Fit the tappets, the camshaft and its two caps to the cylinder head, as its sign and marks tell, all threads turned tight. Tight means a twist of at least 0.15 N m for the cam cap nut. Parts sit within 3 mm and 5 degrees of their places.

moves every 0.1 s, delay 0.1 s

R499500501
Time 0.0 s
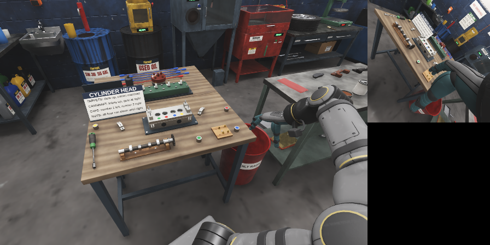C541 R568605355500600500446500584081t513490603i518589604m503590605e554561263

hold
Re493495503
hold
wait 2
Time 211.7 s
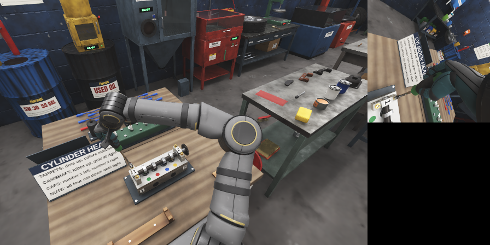C541 R441612356512598516411503546023t512521604i520555605m505559605e537574326

R503502504505539506500e484472478
R503502505505539506500e481475480
R506502507502534507500
R510501509500528509500
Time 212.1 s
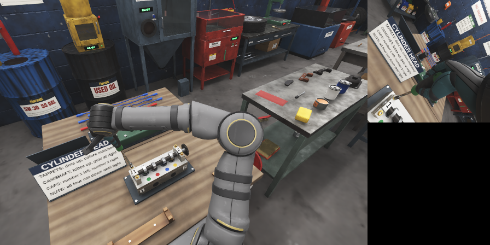C541 R442612357512598516437495577023t512521604i520555605m505559605e533565319

R514500511498524510500
R515497511496520510500
R514497510495511509500
R513497509494499508500
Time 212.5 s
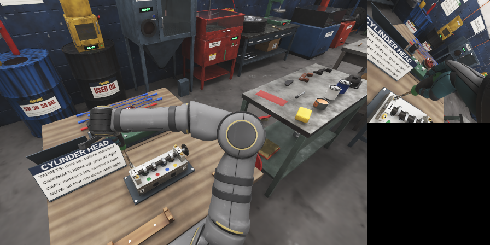C541 R440614361506599511460492591024t512521604i520555605m505559605e527564316

R510498506496485506500
R507498503497474503500
R504499501499466501500t503529489e531532517
R502500501500464501500
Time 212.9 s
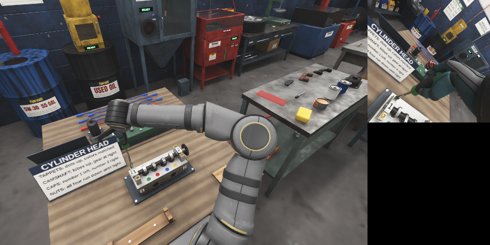C541 R443613362499600507447493585023t512521604i520555605m505559605e534568318

R501502500500467501500
R501503501500473501500
R501503500500482500500
hold
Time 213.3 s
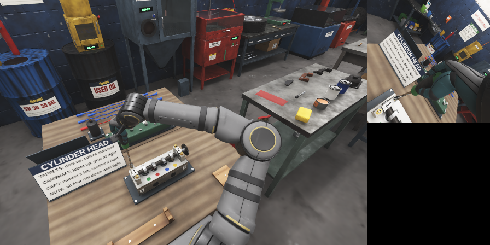C541 R448612361495600506422493562023t512521604i520555605m505559605e547576323

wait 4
R500501501t502522493i498491497m500487495
Rt501508498i499497499m500495498
R500502501t500499500i500501500m500501500
Rt500499500i500501500
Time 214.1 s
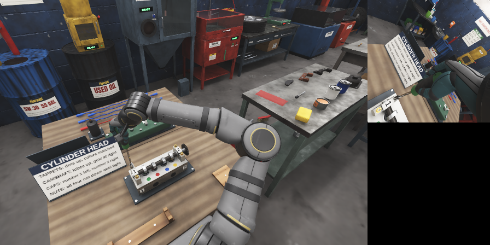C541 R449612361495600506418493557025t513520604i520556605m505559605e548578324

Rt500499500i500502500m500502500
Rt500498500i500502500m500502500
Rt500495500i500507500m500506500
Rt500493500i500508500m500507500
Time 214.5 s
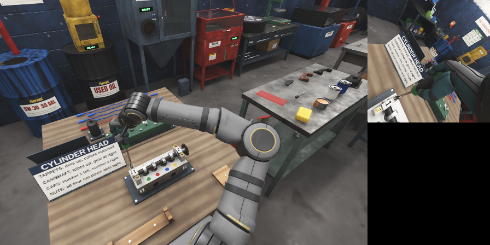C541 R449613361495600506418493557030t513517604i520558605m505562605e548578324

Rt500496500m500504500
Rm500501500
Rm500499500
hold
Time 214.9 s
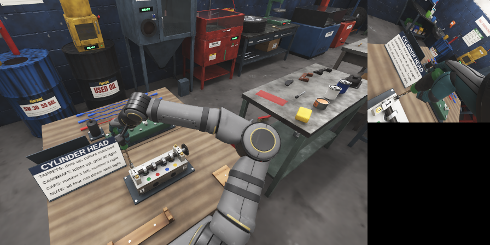C541 R443614362495600506419493558041t512513604i520565605m505567605e543580325

R500499500500499500500
R500498500499493500500
R500496501499484499500
R500495502499467498500e496532521
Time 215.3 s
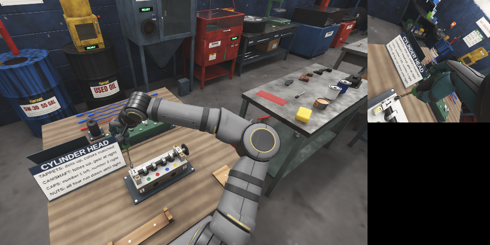C541 R449612361495600505416493554041t513513604i520566605m505566605e549579324

R501493503498450496500e484542529
R501492503498436492500e465540533
R500493502499427488500e444528530
R498494500503423485500e429511522
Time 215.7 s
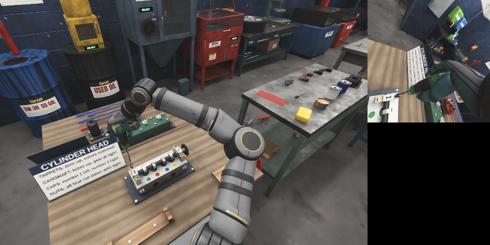C541 R449610362500600502400500508041t513513604i520566605m505566605e545589332

R498495499507421483500e421498512
R499496497512421483500e427481499
R500496496516421484500e439467487
R501496496519426487500e458459479
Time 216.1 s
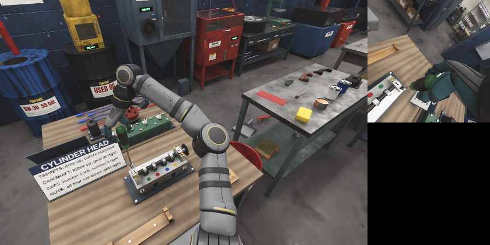C541 R443611363512598515428518433041t513513604i520566605m505566605e518593338

R502496496520434491500e476460478
R502497498515453495500e489471483
hold
hold
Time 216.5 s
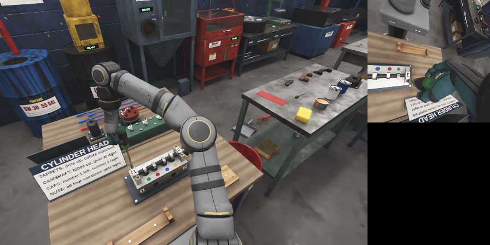C541 R444610363503592538485538409041t513513604i520566605m505566605e507581332

hold
hold
hold
hold
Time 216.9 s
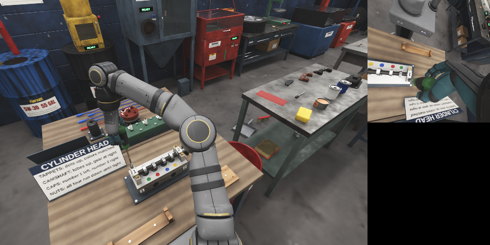C541 R444610363501591540490540409041t513513604i520566605m505566605e507579331

hold
R501500500500502500500t500503500i500497500m500497500
R500500500500505500500t500505500i500495500m500495500
R500500500500516500500t500505500m500495500
R499500501499529501500t500505500i500495500m500495500
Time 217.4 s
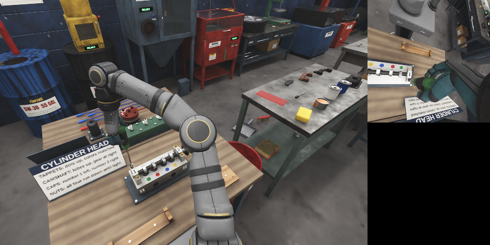C541 R444610363502591540489540409036t513515604i520563605m505564605e507579331

R498499501499547501500t500501500i500499500m500499500
R498499502499562502500t501505499i499497499m500498499
R497499502499573502500t501509498i499496499m500497498e520485491
R498499503498578503500t501510498i499495499m500496498
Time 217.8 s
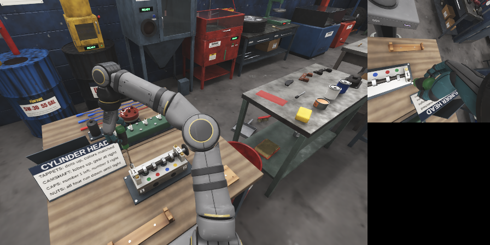C541 R443610363517592536454540421032t512517604i520561605m505561605e509577330

R498499504498580503500t501510498i499495499m500495498
R499499504498580504500t501511498i499494499m500494498
R500499504499580503500e511473475
R501499504499581503500t501512498i499492499m500492498e506473472
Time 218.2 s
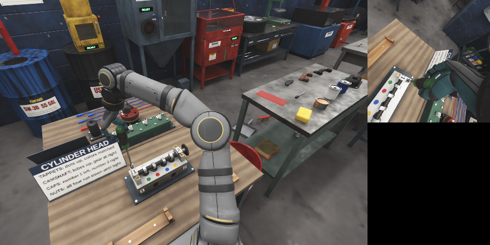C541 R443610363536593512409537481028t513520604i520561605m505560605e515571325

R502499504499581503500
R502499504499581503500t501512497m500491498
R503499504499581503500m500492498
R503499503499581503500e485482474
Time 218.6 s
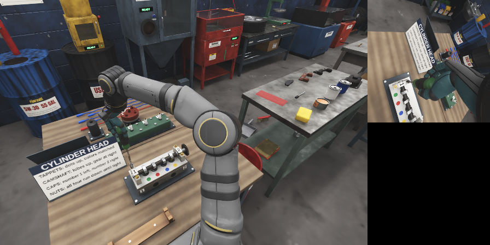C541 R444610363530593481425536556028t512520604i520560605m505560605e516562316

R504500502499581503500
R504499501499581503500
R504499501499581503500t501511498i499494499m500493498
R504499500499581503500t502512497i499493498e482501497
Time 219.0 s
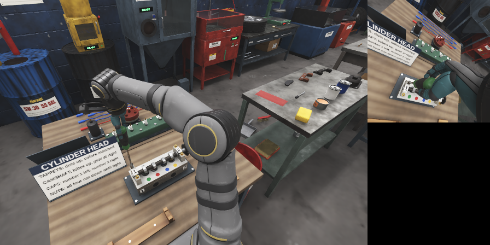C541 R444610363502593464492536593028t512519604i520559605m505560605e511558309

R504499499499581502500t501509499i500495499m500495499e482504502
R504500498499581502500t501510498m500494498e482507506
R503500497499580502500t501511498i499494499e481509508
R502500497499580502500t501513497m500493498
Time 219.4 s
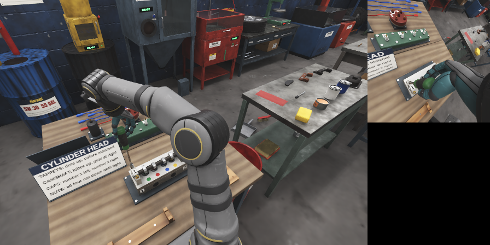C541 R444610363472593475564538567028t513519604i521559605m505560605e505558309

R501499497499580502500t501514497i499493498m500492498
R500500497498579502500
R500500497498570502500
R499500497499557502500e486504499
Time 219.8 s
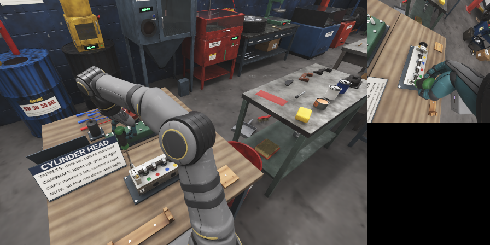C541 R444610363461592505592540496028t512519604i521559605m505560605e499561311

R499499499500537501500
R499499500500520501500
Rt502512497i499495499m499493498
Rt501509498i499496499m499494499
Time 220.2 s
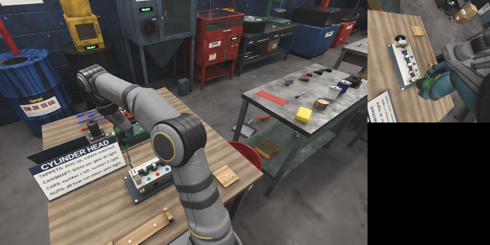C541 R444610363467592522579540453028t512519604i521559605m506560605e496562311

hold
hold
R500499500500498501500t501507499i499496500m500496499
R501500501500495501500t500502500i500499500m500498500
